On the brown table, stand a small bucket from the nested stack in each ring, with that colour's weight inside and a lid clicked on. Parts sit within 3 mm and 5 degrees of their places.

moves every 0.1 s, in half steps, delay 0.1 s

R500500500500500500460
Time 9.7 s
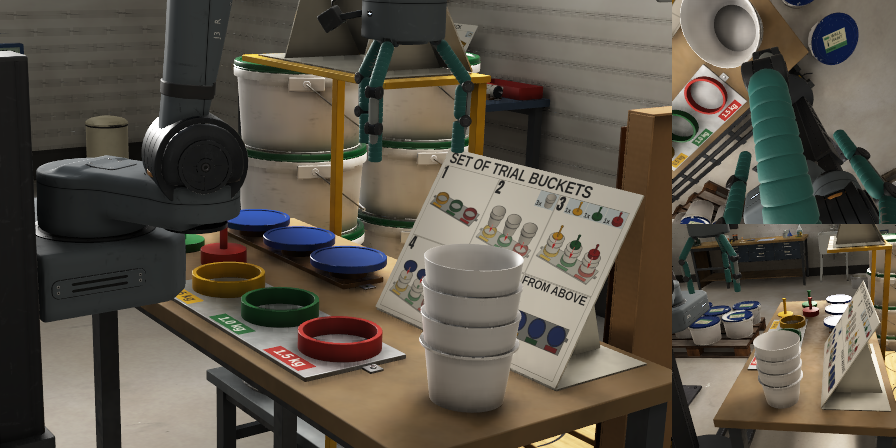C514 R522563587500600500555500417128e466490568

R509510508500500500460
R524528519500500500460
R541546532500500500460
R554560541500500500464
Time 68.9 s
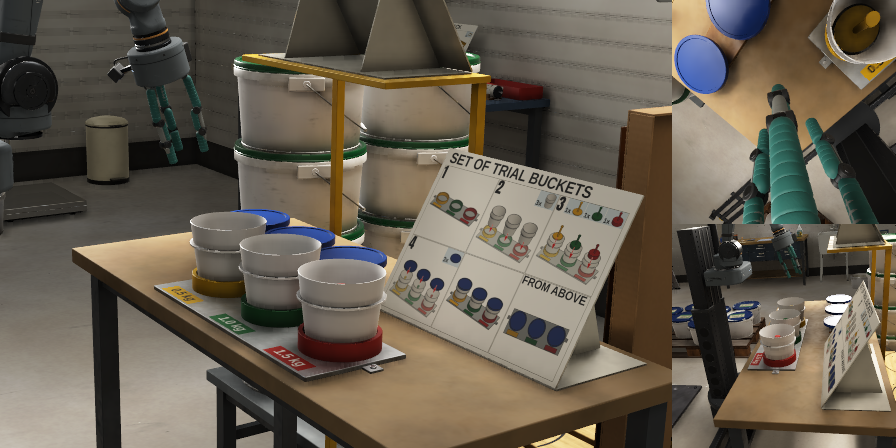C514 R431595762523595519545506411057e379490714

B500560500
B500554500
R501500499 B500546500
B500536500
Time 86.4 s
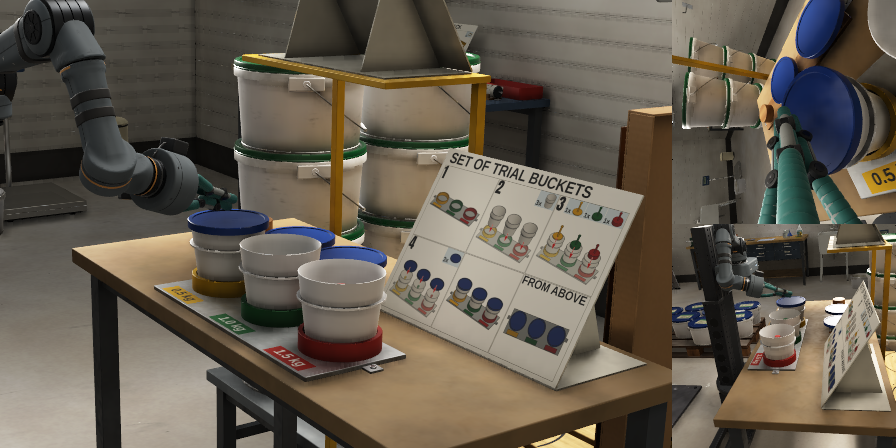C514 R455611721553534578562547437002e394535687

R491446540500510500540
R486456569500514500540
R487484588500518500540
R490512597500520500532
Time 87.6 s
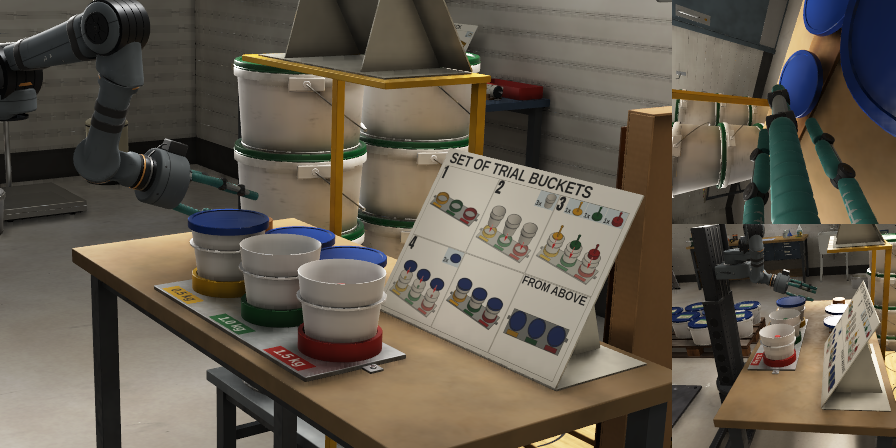C514 R459623764579534550532547418056e412539719

R517528508
hold
R501500499
hold
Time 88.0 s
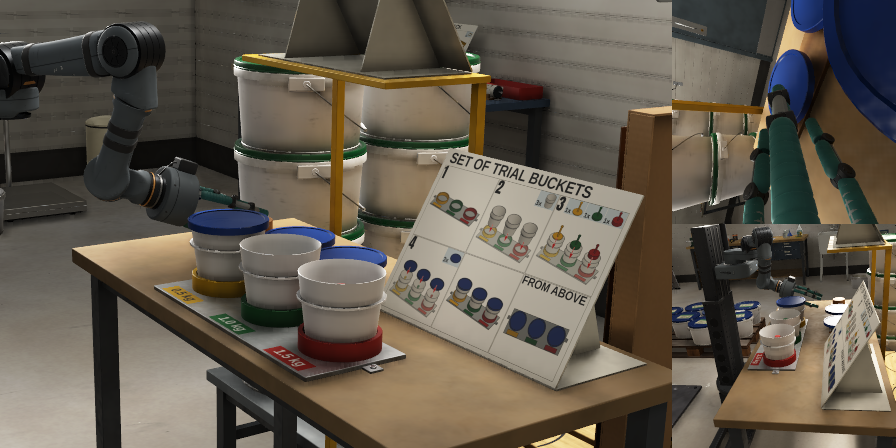C514 R462630766582534547529547416056e415547725

hold
hold
R506516503
R513530506
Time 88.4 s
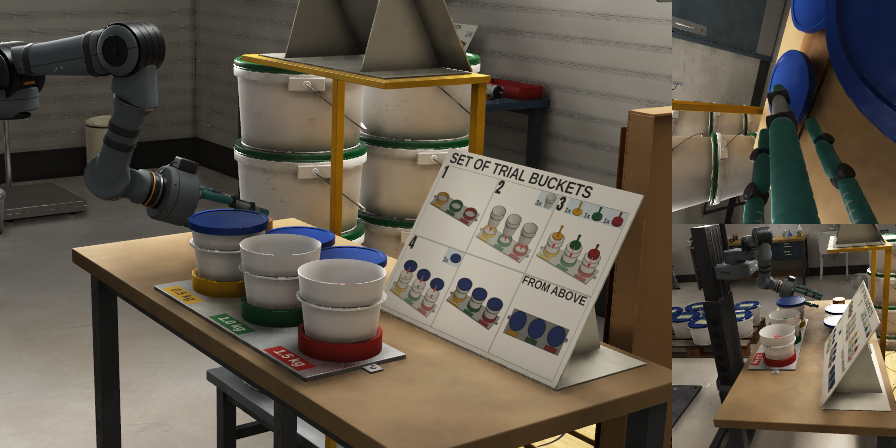C514 R463630766581534547529547416056e415547725

R522532512
R525526514500502500500
R525520514
R526514516
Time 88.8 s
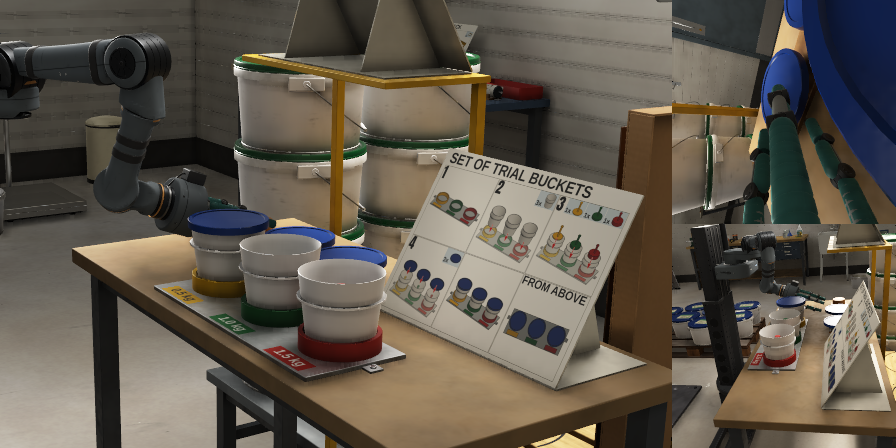C514 R467636769582534547528547416056e418553729

R523508510
R517504508
R509502505
hold
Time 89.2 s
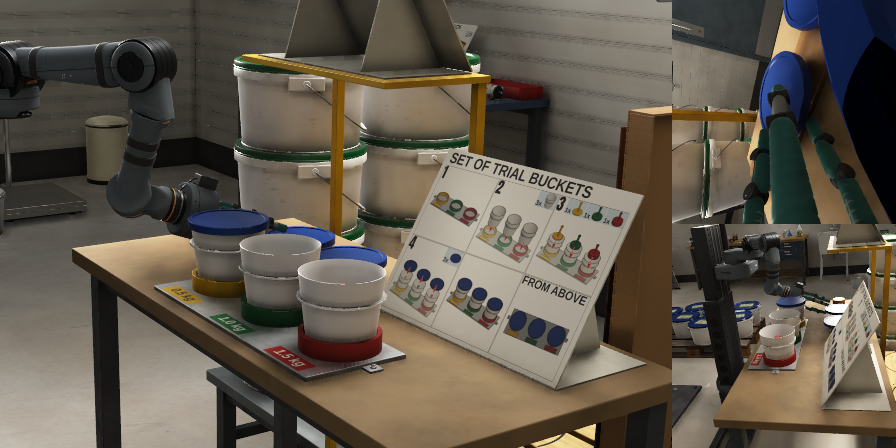C514 R471638771582534546528547416056e419554734

hold
R500500500500500500460
R500500500500500500460
R500500500500500500460
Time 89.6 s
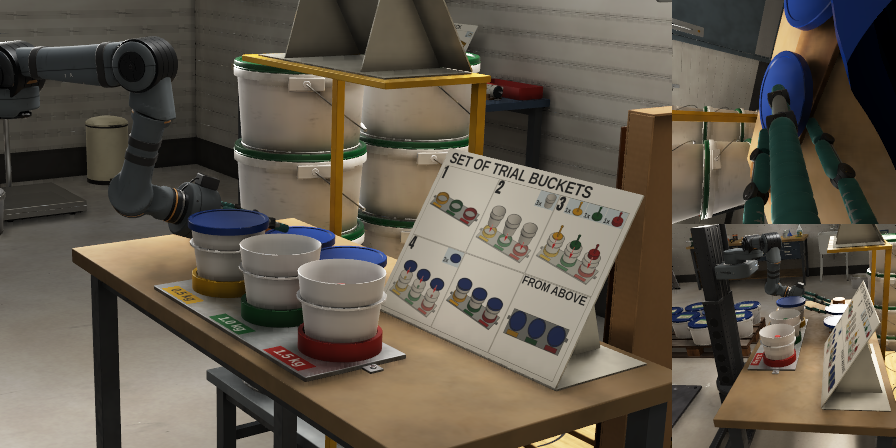C514 R472639772582534546528547416055e420554734

R500500500500500500460
hold
hold
hold
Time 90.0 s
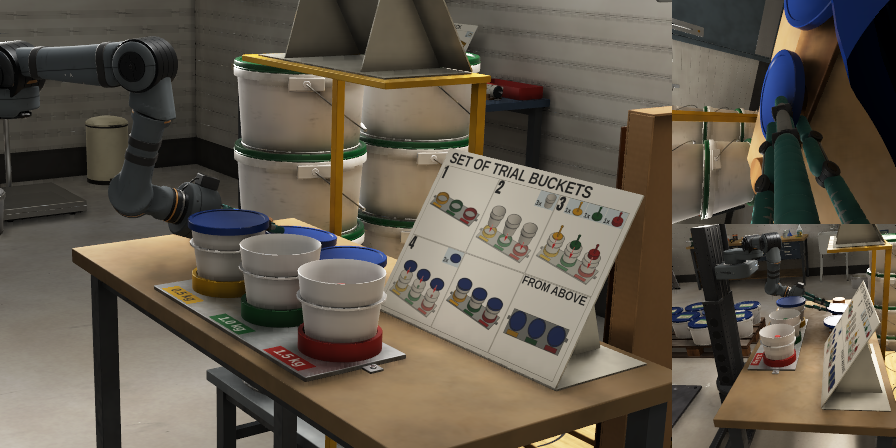C514 R472638772582534546528547416027e420554734

hold
hold
hold
hold
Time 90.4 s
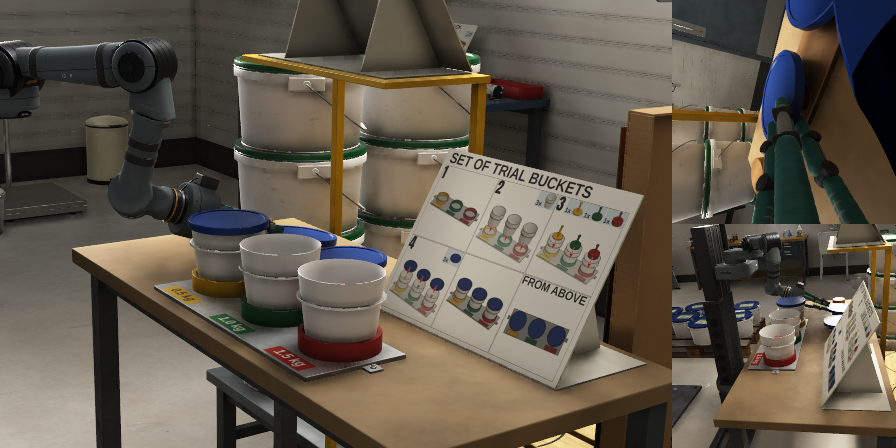C514 R472638772582533547529547416024e420554734

hold
R500498500
R500490500
R501478501
R501466501
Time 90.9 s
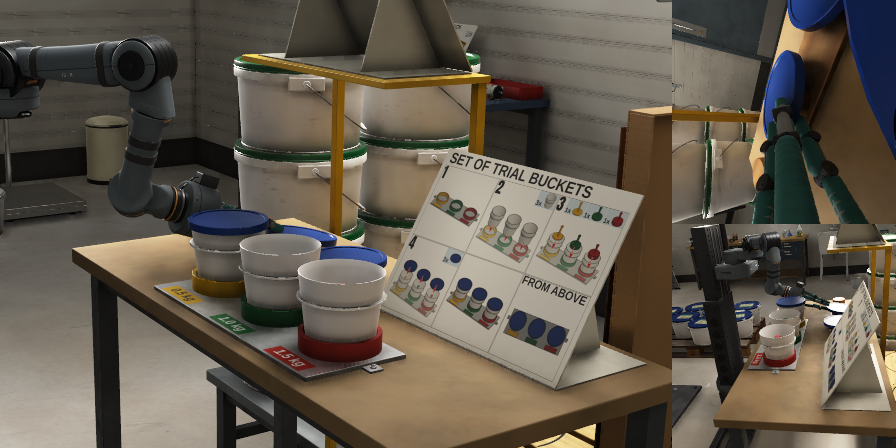C514 R472637772582533547529547416023e419553734

R501452499
R500438492
R494426468
R490424440
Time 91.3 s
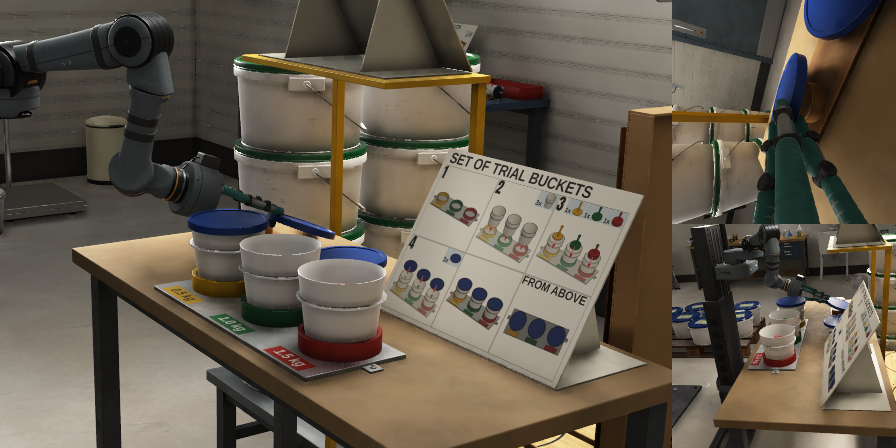C514 R472627771582535546528547416021e417542735

R486432417503500497500
R484448404504500493500
R484460396505502491500
R484468393507502490500
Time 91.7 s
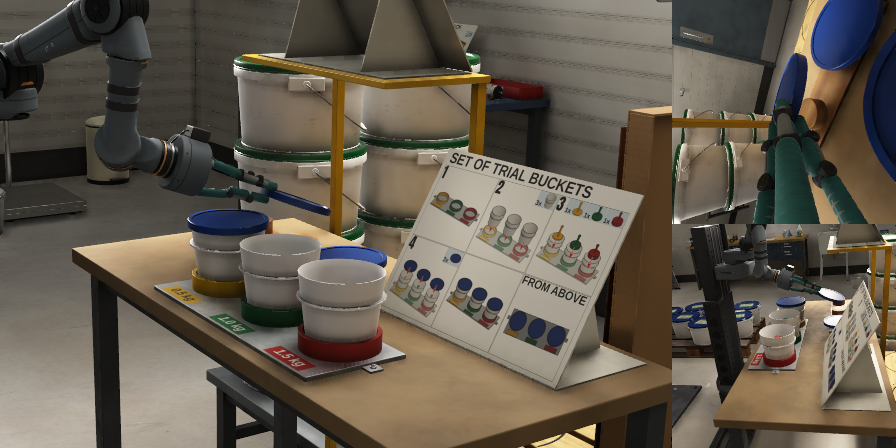C514 R469613755583533546528547416021e408529721

R484474390506504487500
R484480390505504486500
R484486393506504484500
R484490390508504485500
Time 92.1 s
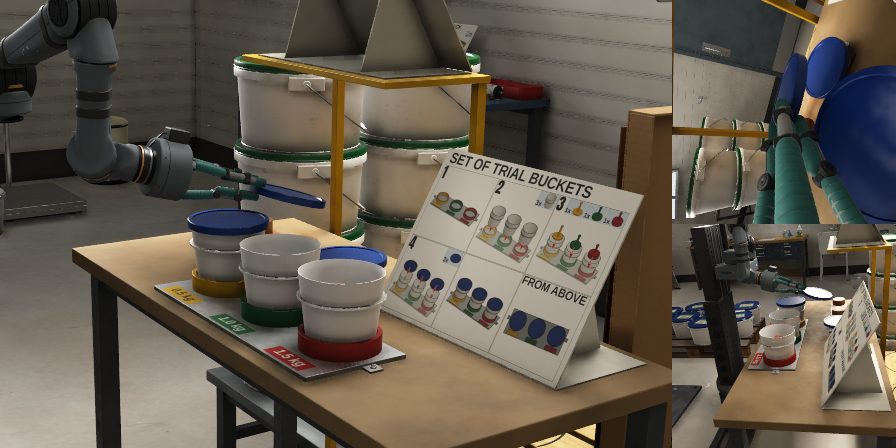C514 R466607731586523545530548418021e399530702

R485492389508506485500
R485494389508506485500
R484498390508506485500
R484502390506506487500
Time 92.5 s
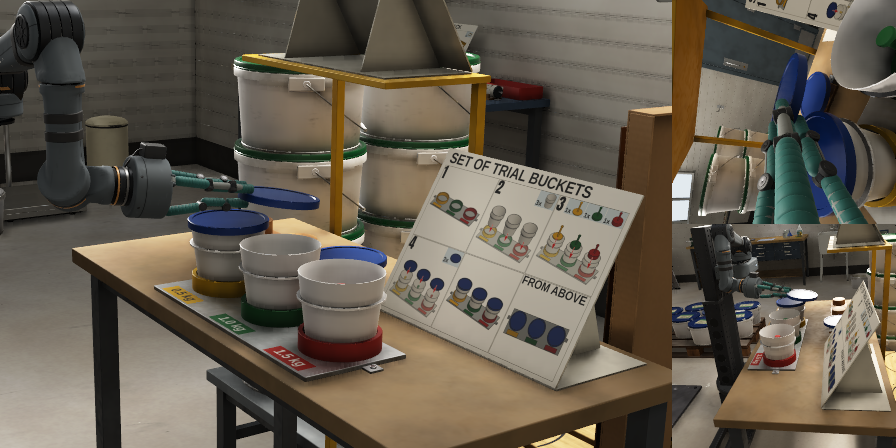C514 R462605708589511544533550420021e390538685

R485506389505506488500
R488510394505506488500
R492518414
R497522441503504494500
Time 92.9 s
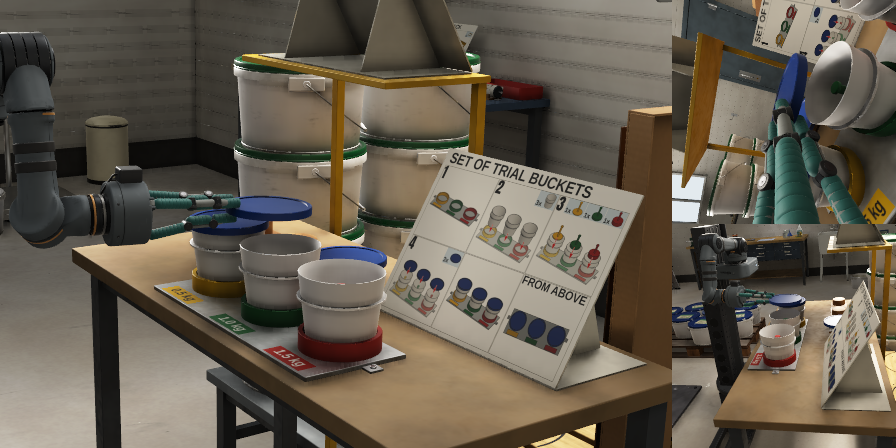C514 R459606684591501542536550421021e382550672

R501514469
hold
hold
hold
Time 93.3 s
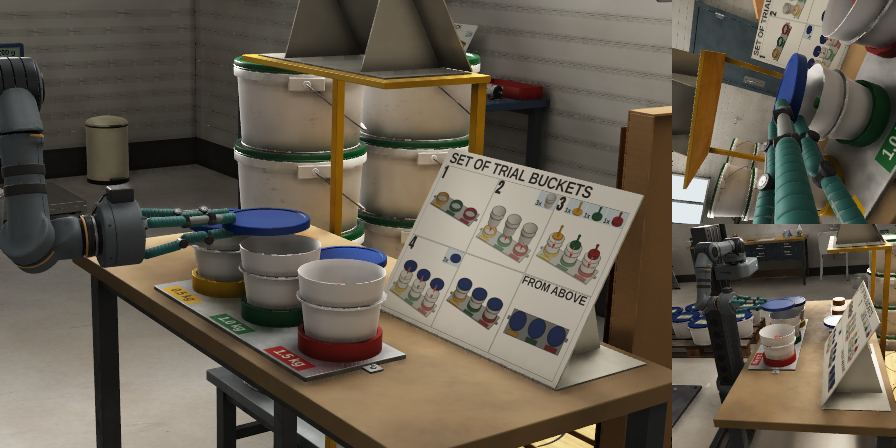C514 R458609676591498540536550421021e379557668

R507516504
R513532509
R513536509
R507530504
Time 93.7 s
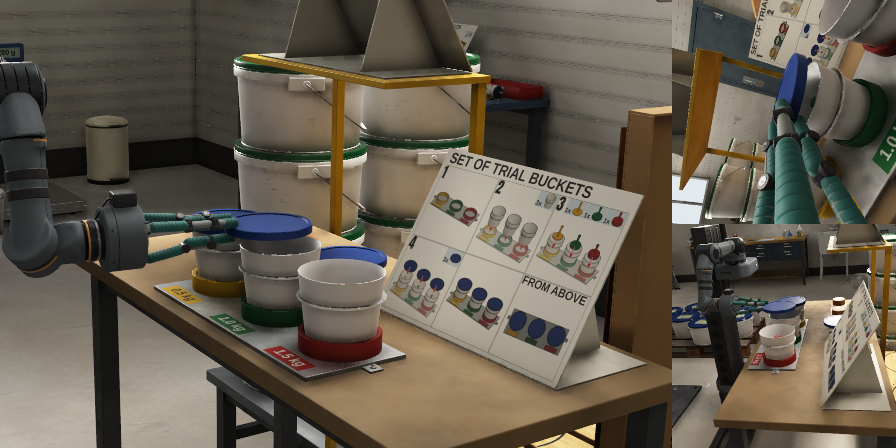C514 R460612677591498541536550421021e381560669

R500520500
R499514499500500500525
hold
hold
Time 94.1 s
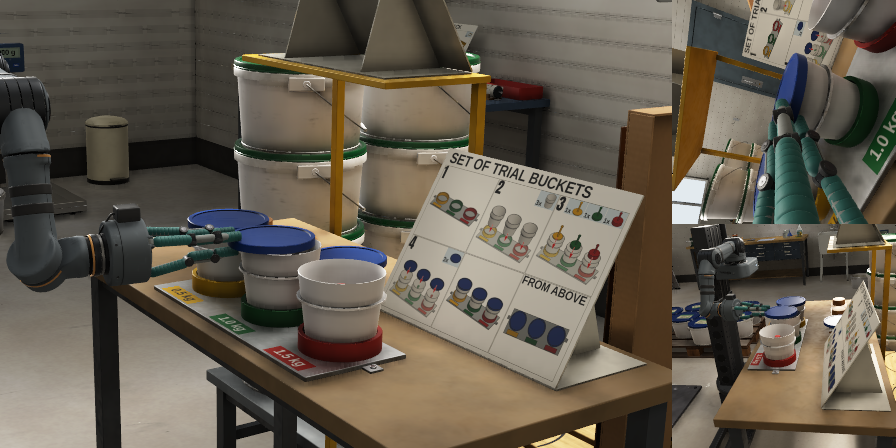C514 R460617677591497540536550421021e381565669

hold
hold
hold
R500502500
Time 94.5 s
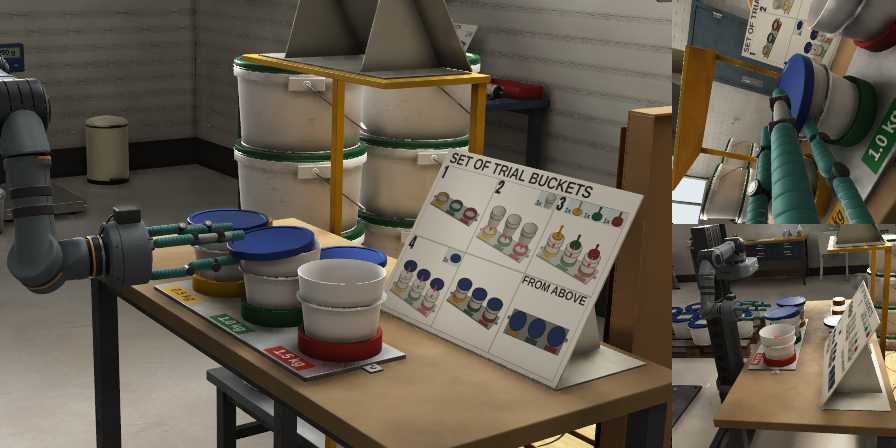C514 R461618677591498540536550421046e381565669

R500508500
R496514499
R487510494
R475502488
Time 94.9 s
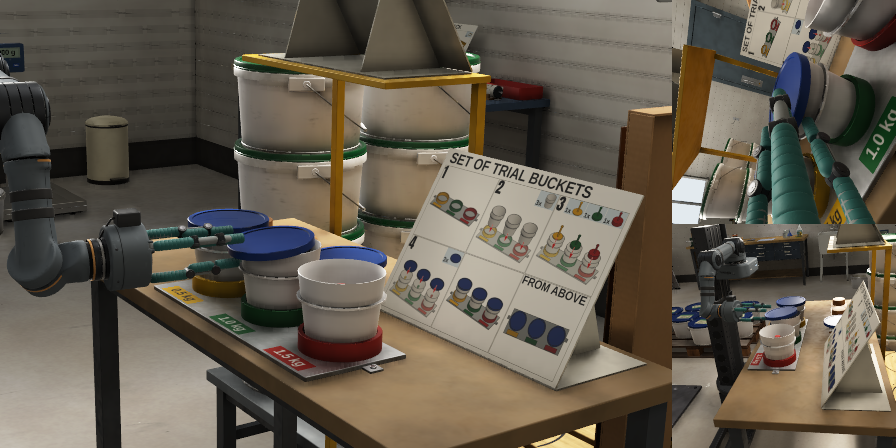C514 R460619677591498540536550421046e381567669

R470496486
R470492486
R480496492
hold
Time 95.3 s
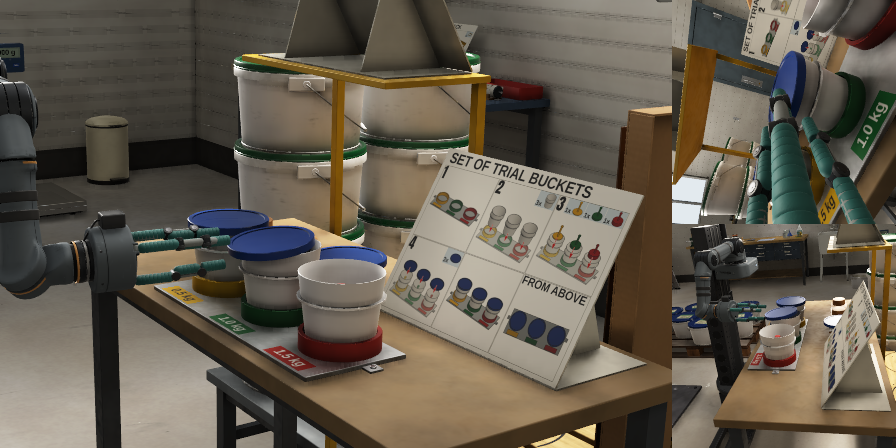C514 R454619675592497540536550421046e377566666

hold
hold
hold
R499482499
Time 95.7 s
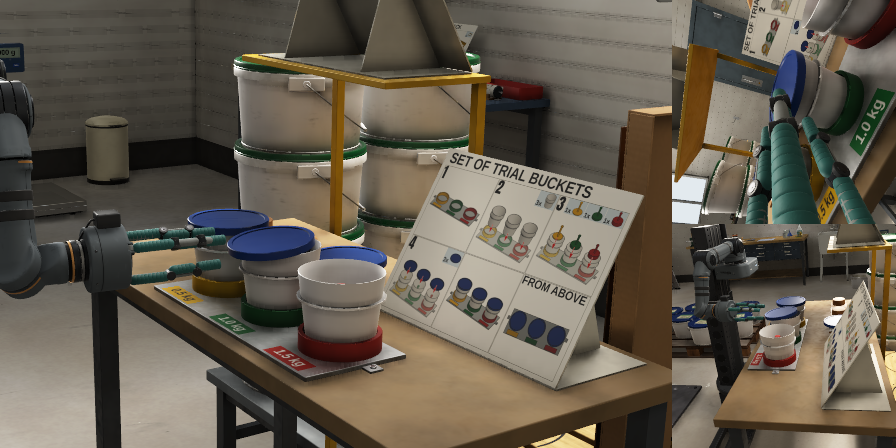C514 R453619674591498540536550421046e376566666

R500466497
R509472502
R519486509
R525494512500500500500
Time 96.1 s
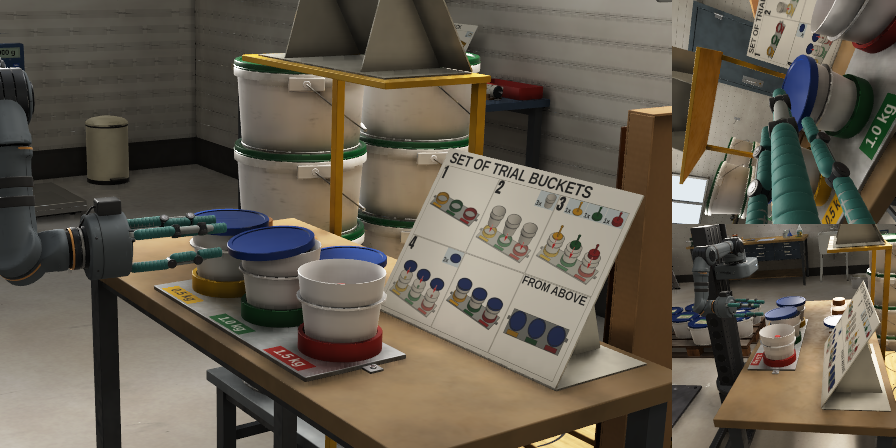C514 R454614675591498540536550421046e376561666

R523498510
R522500509
R519500509
R513500506
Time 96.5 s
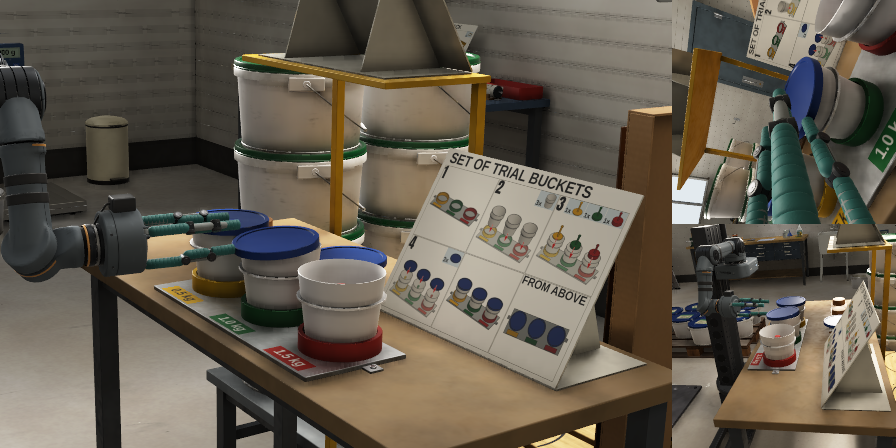C514 R460613677591498540536550421046e380560668

R506500503
hold
R499500499500500500460
R494496497500500500460
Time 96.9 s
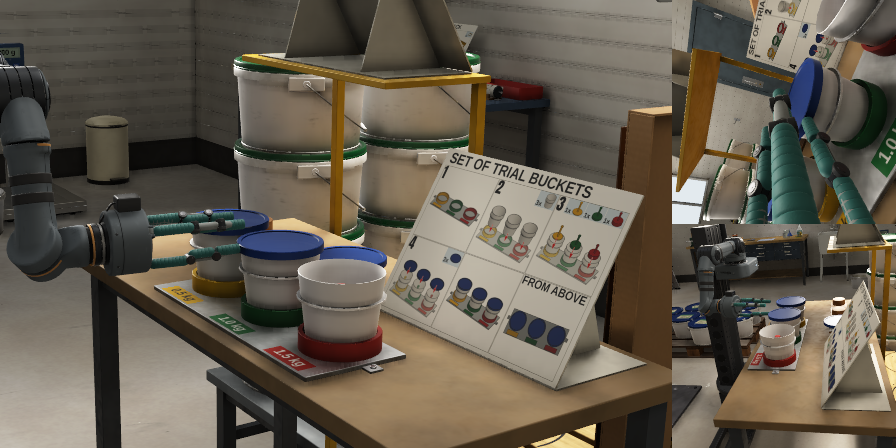C514 R461613677592498540536550421046e381560669

R490490496500500500460
R490476496500500500460
R499464499499500501500
R519470509496500510500
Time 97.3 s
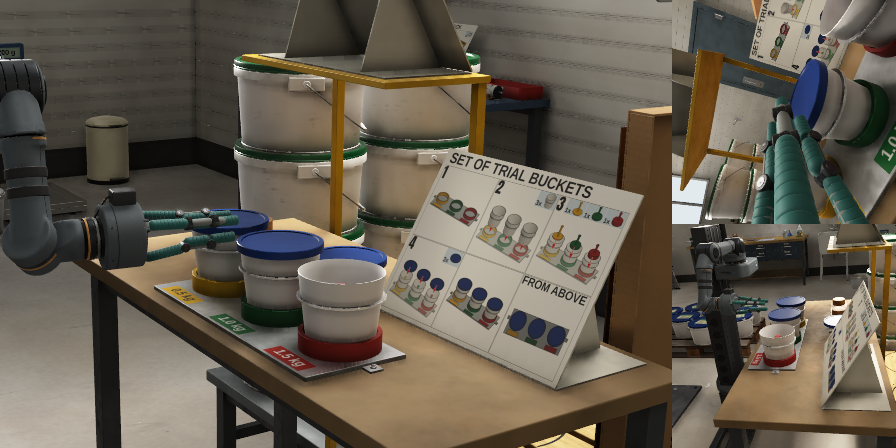C514 R459609676592498540536550421021e380558669

R538486518492500517500
R551500525490500523500
R556508524489500527500
R558512526489500527500
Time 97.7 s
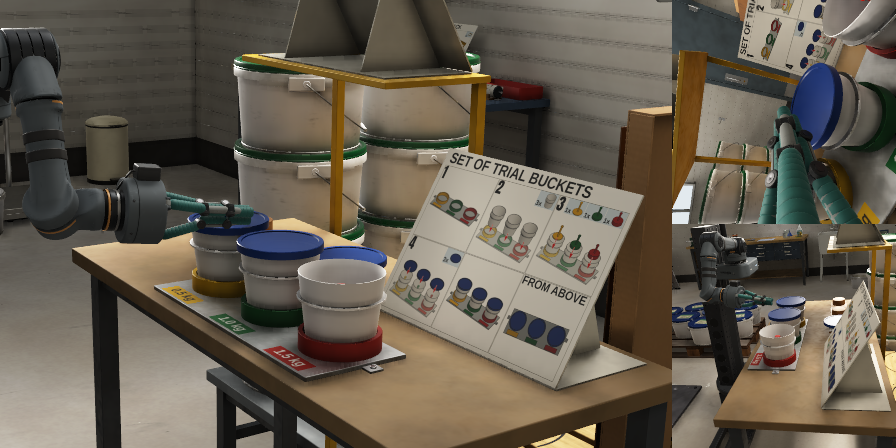C514 R468607680591513540529550418003e384546674

R554516524487500526500
R542516519488500522500
R529514513492502517500
R514508505
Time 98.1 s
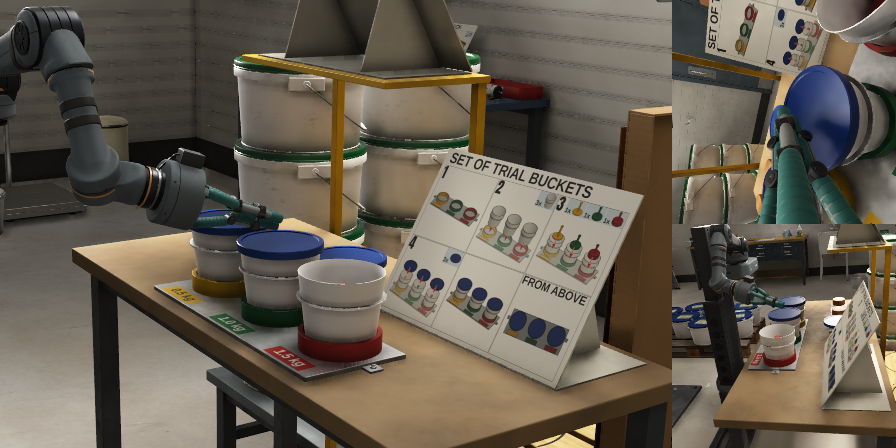C514 R478611685587532539521547414002e392539683

hold
hold
hold
R500514500
R500526500
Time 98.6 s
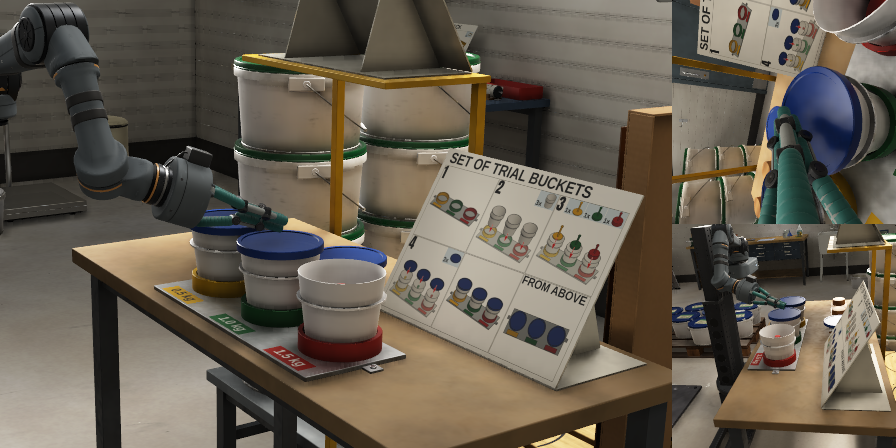C514 R479611685586534537519547414002e393538685

R500528500
R500524500
R500526500
R500532500
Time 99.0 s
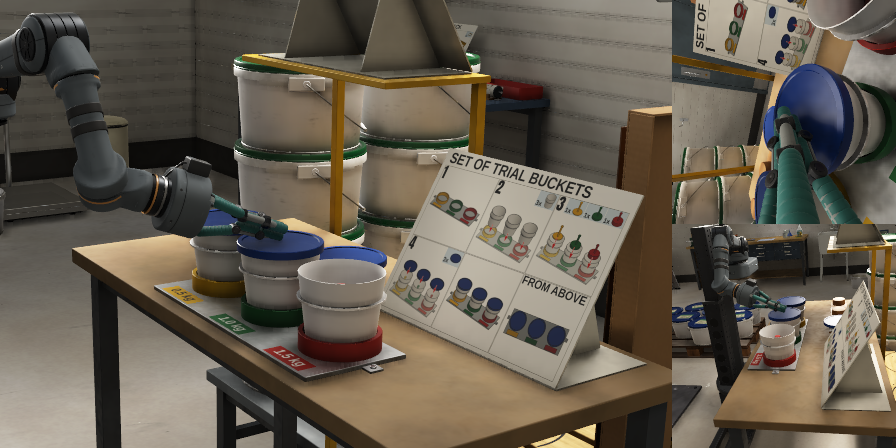C514 R479615685587533538520547414002e394542684

R500534500
R500534500
hold
R506506497501500501510
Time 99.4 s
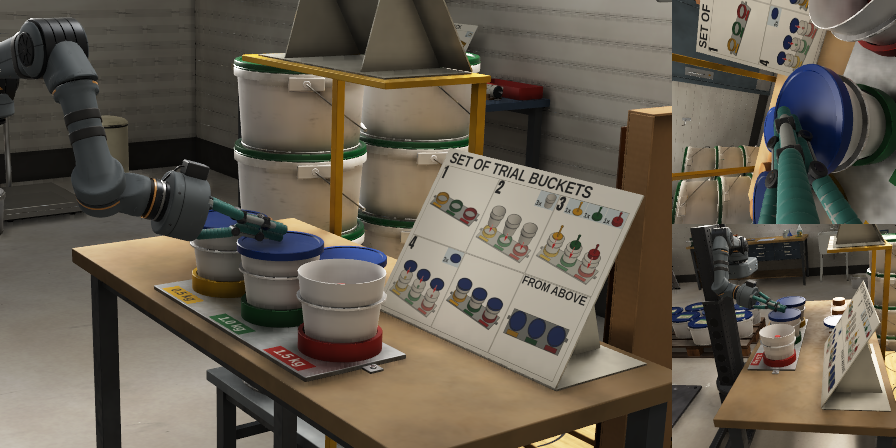C514 R479615685587531538521546414002e394544683

R506506497501500501504
hold
hold
hold
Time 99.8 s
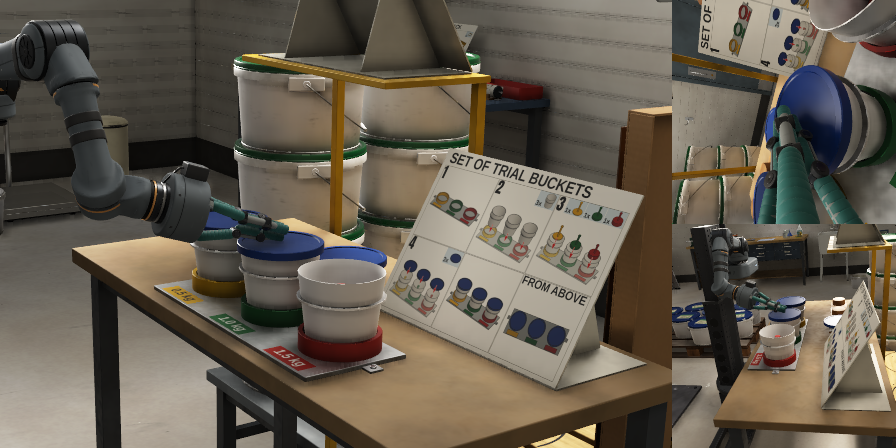C514 R479615685588530538522547414005e394544683

R503502500498502509500
R501498501498502511500
R501490501
R500484500500500503500
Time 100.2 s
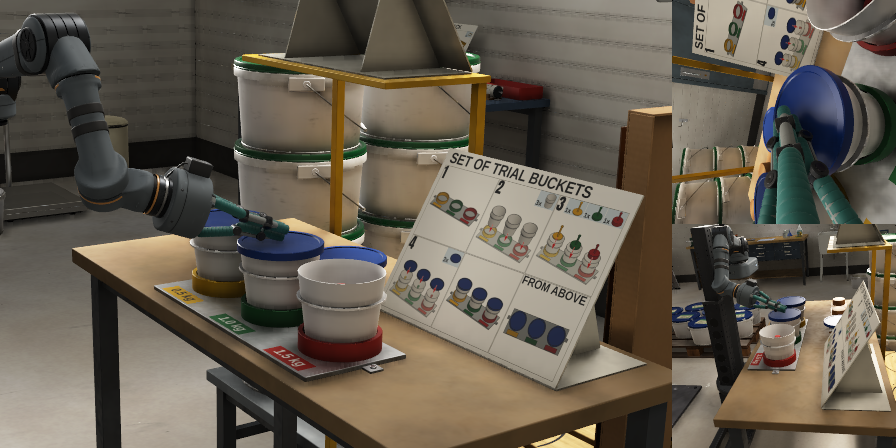C514 R480615685586534537519547414003e394541684

R500486500
hold
hold
hold
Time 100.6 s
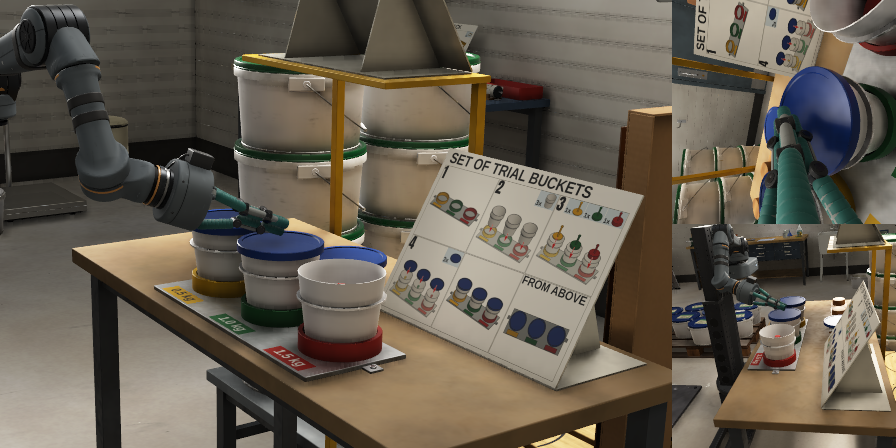C514 R480612685586535537518547414003e393538685

R499472504500502500540
R501442514500506500540
R503428541500512500540
R504430566500516500540
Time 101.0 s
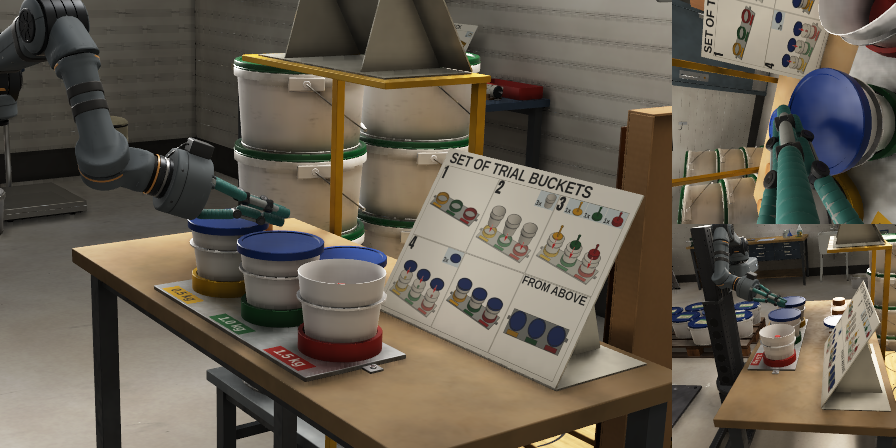C514 R480606686587535535516547413010e392532688

R506446589500518500539
R505468602500522500500
R501492609500524500500
R497508611500524500500
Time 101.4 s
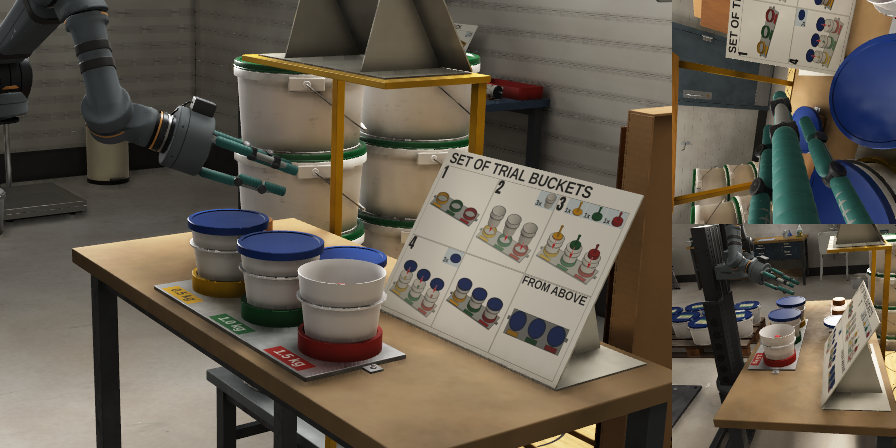C514 R481594704591535522504547412044e393516707

R495522609501526499500
R494532605501528499500
R493544599500528500500
R493554597500526500500
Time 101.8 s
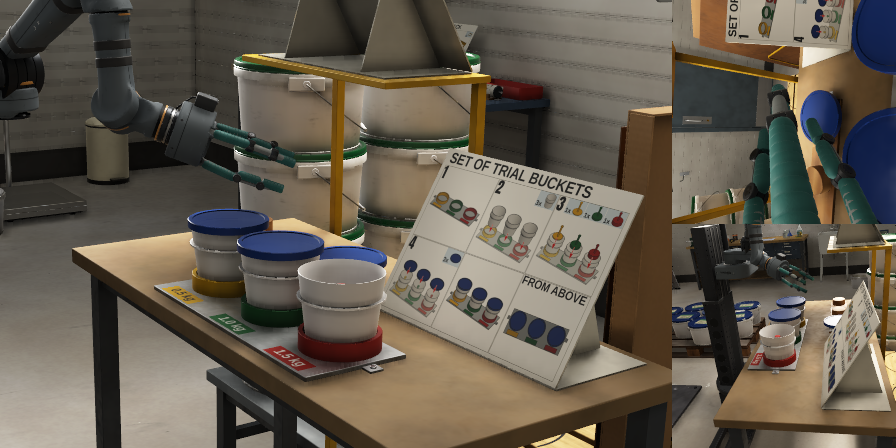C514 R480598727594534504487547413057e399514731

R496568588500526500500
R498578577500526500500
R509590562499524499500
R518594543499520499500
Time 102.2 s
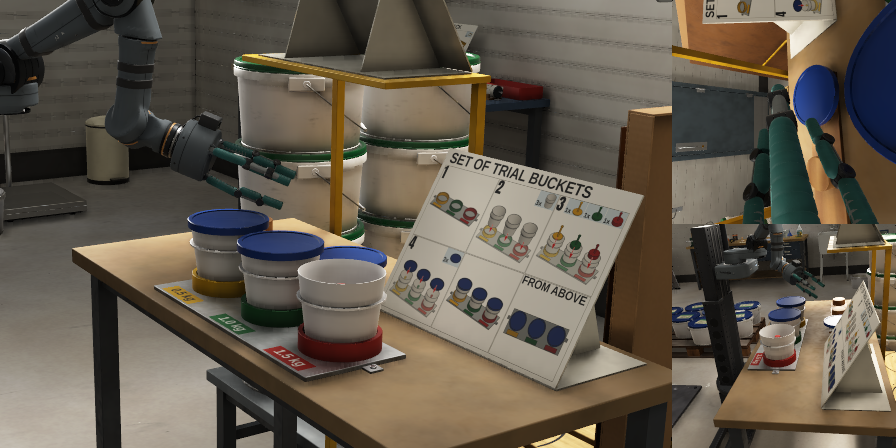C514 R478611746593534487471547417057e409526756

R526582521500514500500
R527564506501510501500
R517536499
R506514500500502500500
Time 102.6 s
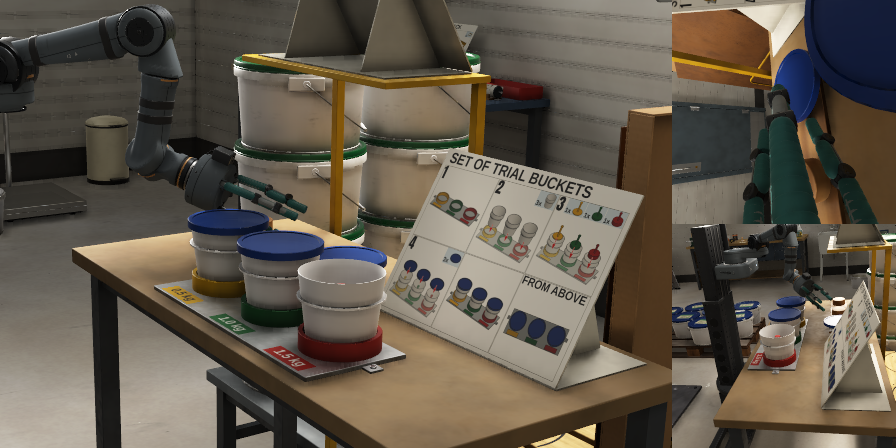C514 R483628752591534476462547420057e415544769

hold
hold
R505518494
R512534490
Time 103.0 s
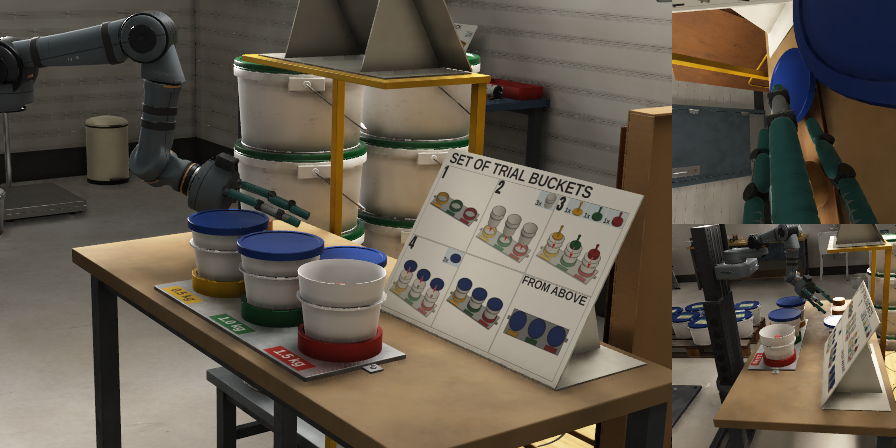C514 R484630752591534476461547421057e416545770

R521536489
R525528490
R528518490
R529512492501500501500
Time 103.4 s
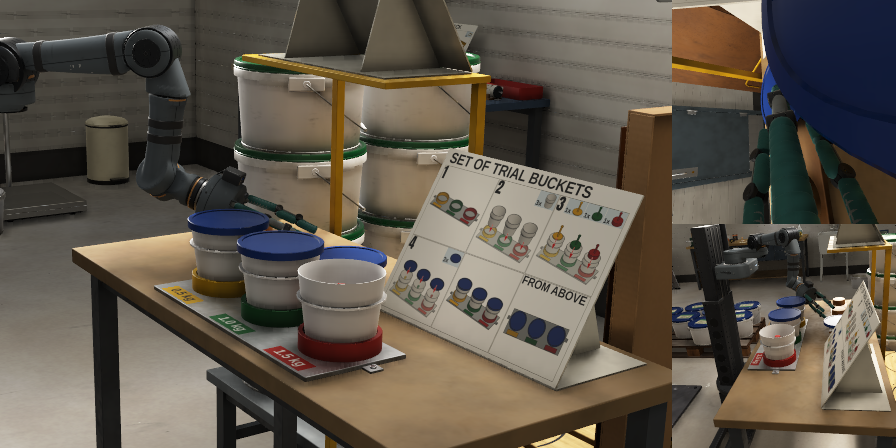C514 R488637749591534475461547421057e418552768

R525510493
R518506495
R510502498
R507502498500500500460
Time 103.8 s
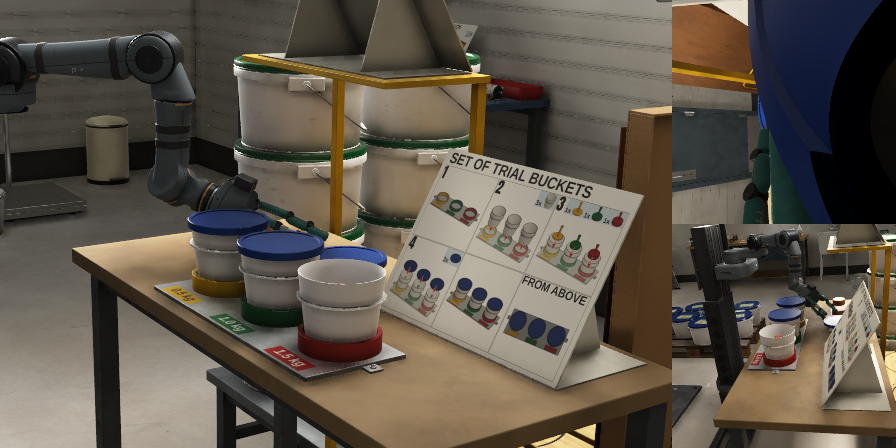C514 R493639748591534475461547421056e419554767

R503502500500500500460
R501500499500500500460
R500498500500500500463
hold
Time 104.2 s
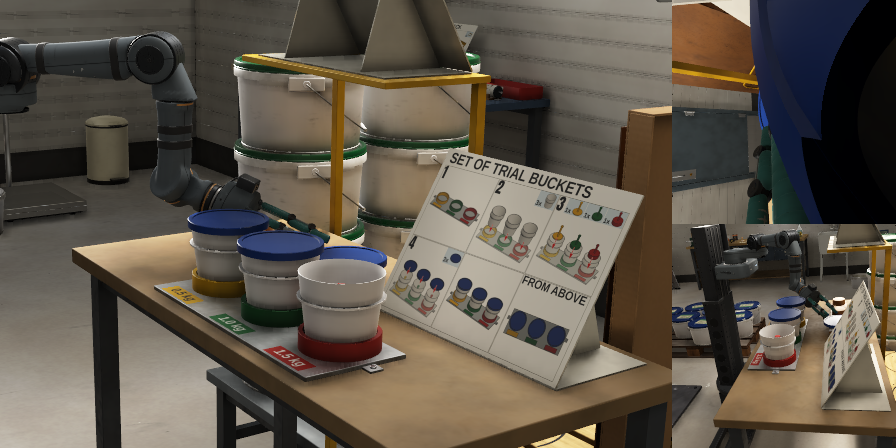C514 R494639748591534476461547421041e419555767

hold
hold
hold
hold
